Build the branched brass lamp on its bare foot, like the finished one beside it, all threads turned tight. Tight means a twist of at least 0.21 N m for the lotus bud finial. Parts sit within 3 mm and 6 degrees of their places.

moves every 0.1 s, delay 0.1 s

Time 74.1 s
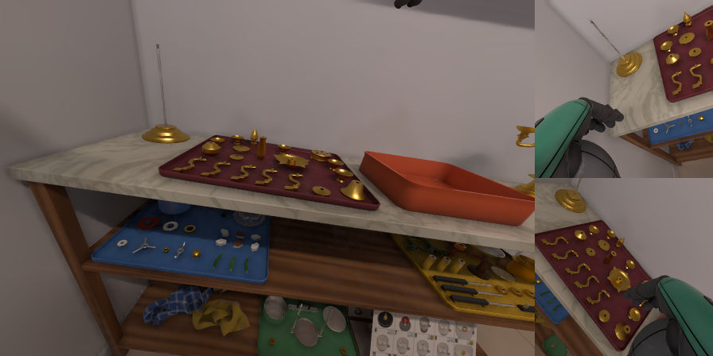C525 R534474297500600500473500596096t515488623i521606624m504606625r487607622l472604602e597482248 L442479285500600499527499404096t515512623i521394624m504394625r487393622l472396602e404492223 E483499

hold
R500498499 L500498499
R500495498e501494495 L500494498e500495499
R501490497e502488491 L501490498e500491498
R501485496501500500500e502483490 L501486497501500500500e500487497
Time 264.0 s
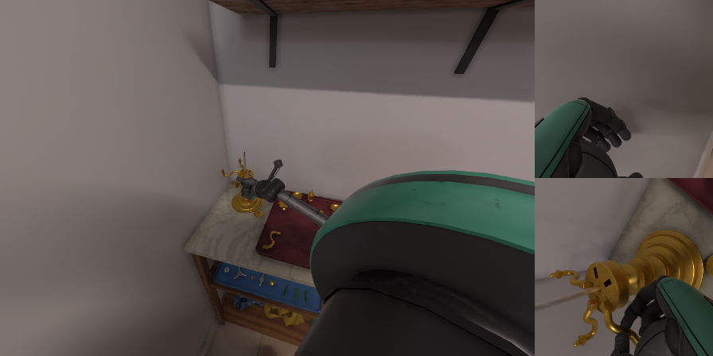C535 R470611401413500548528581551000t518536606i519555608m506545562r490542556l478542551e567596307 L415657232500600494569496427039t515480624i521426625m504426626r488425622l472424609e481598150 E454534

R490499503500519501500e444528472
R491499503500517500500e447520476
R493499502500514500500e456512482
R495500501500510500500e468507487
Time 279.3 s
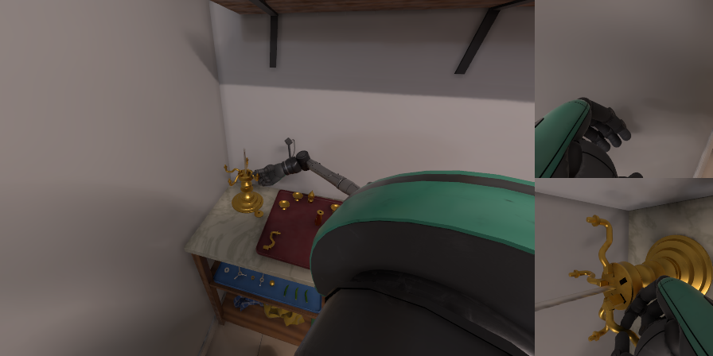C535 R484605401409498459472578557000t518536606i519555608m507545562r490543556l478542551e566576327 L415657232500600494569496427039t515480624i521426625m504426626r488425622l472424609e482598150 E454534

R499503500
R499504500
R500504500
R501503500
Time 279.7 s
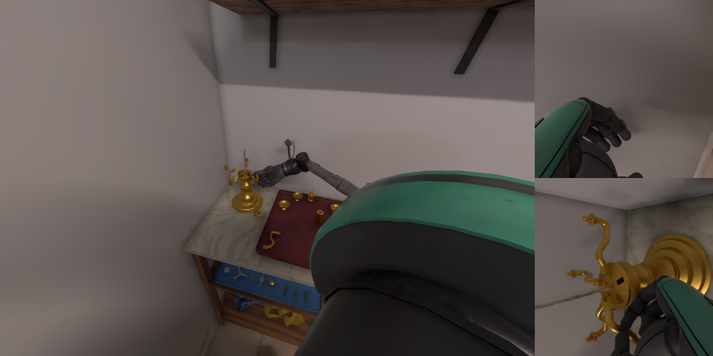C535 R484606401409498459472578557000t518536606i519555608m507545562r490543556l478542551e566576327 L415657232500600494569496427039t515480624i521426625m504426626r488425622l472424609e481598150 E454534

hold
hold
hold
hold
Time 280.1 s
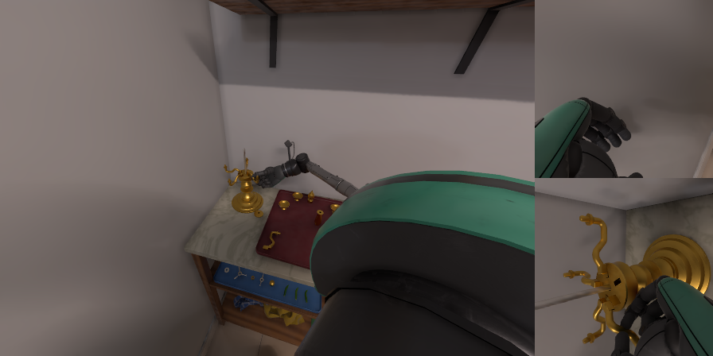C535 R484607401409498459473578557000t518536606i519555608m507545562r490543556l478542551e565577327 L415657232500600494569496427039t515480624i521426625m504426626r488425622l472424609e481598150 E454534

R499499499e495508497
Re491515494
R500499500e489516494
Re488515495
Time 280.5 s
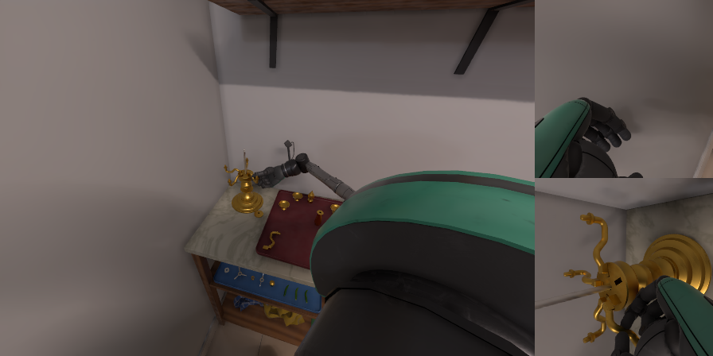C535 R484607401409498459473578557000t518536606i519555608m507545562r490543556l478542551e563580326 L415657232500600494569496427039t515480624i521426625m504426626r488425622l472424609e481598150 E454534

R500500500e487513495
R500505500499500499500e490508498
R499509500498500498500
R499510499498502498500
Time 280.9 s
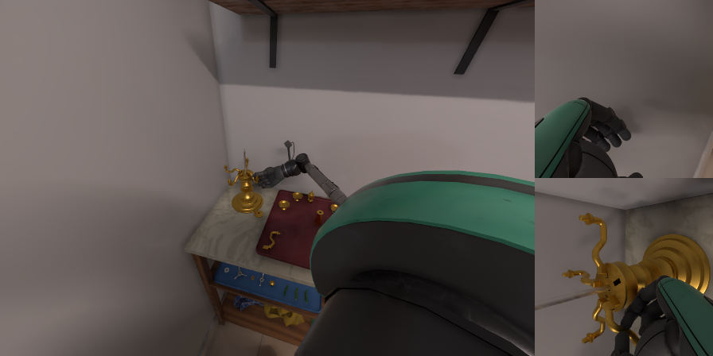C535 R484608401409498459473578557000t518536606i519555608m507545562r490543556l478542551e559585324 L415657232500600494569496427039t515480624i521426625m504426626r488425622l472424609e481598150 E454534

R498507498498504499500
R496504497499509499500
R493503495500514499500
R491502494500517500500
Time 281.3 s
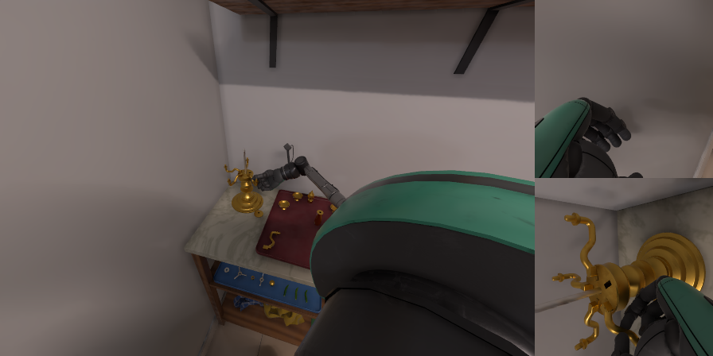C535 R483611401407499463477580555000t518535607i519554608m507545562r490543556l478542551e560587322 L415657232500600494569496427039t515480624i521426625m504426626r488425622l472424609e481598150 E454534

R491501494499518501500
R491501495499518500500
R490501495500518500500
R489501496500518500500
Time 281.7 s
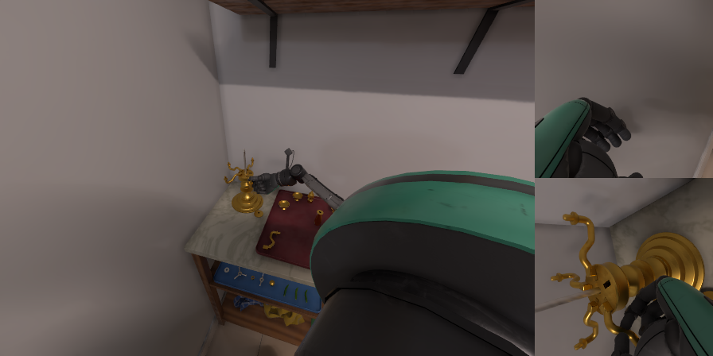C535 R480611400400499491494580559000t518535607i519554608m507545562r490543556l478542551e569591313 L415657232500600494569496427039t515480624i521426625m504426626r488425622l472424609e481598150 E454534

R489501496500518501500
R489501496500518501500
R488501497500518501500
R488500498500518501500
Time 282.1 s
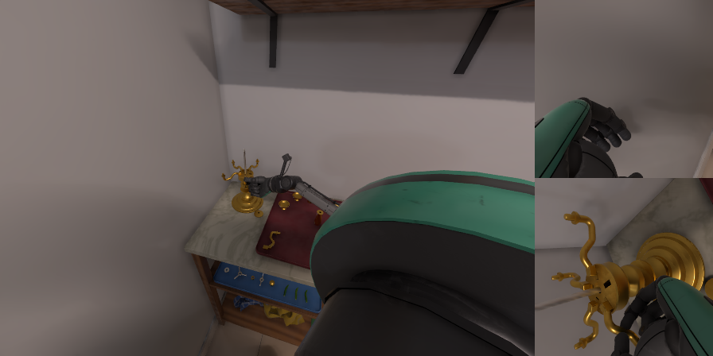C535 R476611400401499517510580559000t518535607i519554608m507545562r490543556l478542551e572593308 L415657232500600494569496427039t515480624i521426625m504426626r488425622l472424609e481598150 E454534

R488500498500518500500e470527479
R488499499500518500500e464527478
R488499500500519500500e458525478
R489499501500519501500e453522478
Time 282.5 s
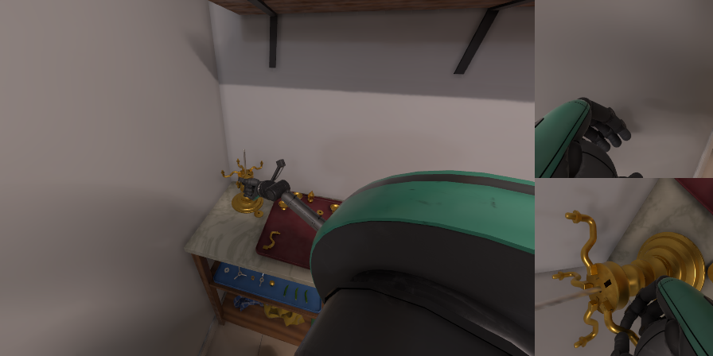C535 R472611401409499542524580555000t518536606i519554608m507545562r490543556l478542551e561603300 L415657232500600494569496427039t515480624i521426625m504426626r488425622l472424609e481598150 E454534

R489499502500519501500e448518477
R489499502500518500500e447513479
R490499502500517500500e453507484
R491499502500514500500
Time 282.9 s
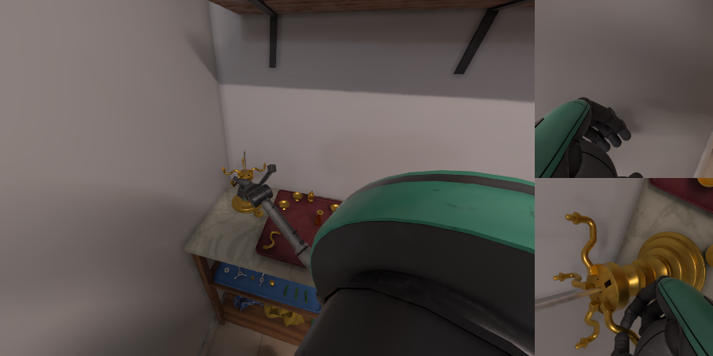C535 R469612402424499565538580546000t518536606i519554608m507545562r490543556l478542551e541611291 L415657232500600494569496427039t515480624i521426625m504426626r488425622l472424609e481598150 E454534

R493499501500510500500
R495499500500506500500
hold
hold
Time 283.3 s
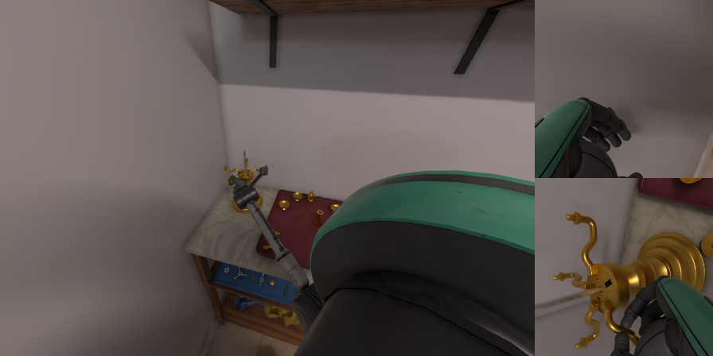C535 R467612404434499575545580540000t518536606i519555608m507545562r490543556l478542551e530611288 L415657232500600494569496427039t515480624i521426625m504426626r488425622l472424609e481598150 E454534

hold
hold
Rt500505497
Rt500503499i501496498
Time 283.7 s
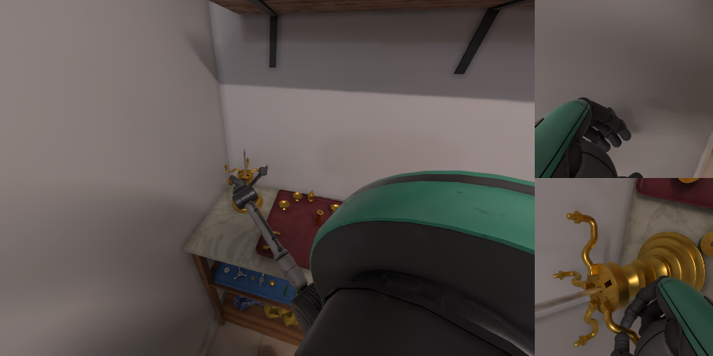C535 R467612404435499576545580540000t518536606i519555608m507545562r490543556l478542551e529611288 L415657232500600494569496427039t515480624i521426625m504426626r488425622l472424609e481598150 E454534

Rt501500500i500499500
Rt500499500i500501500
Rt500498500i500501500
Rt500497500i500502499
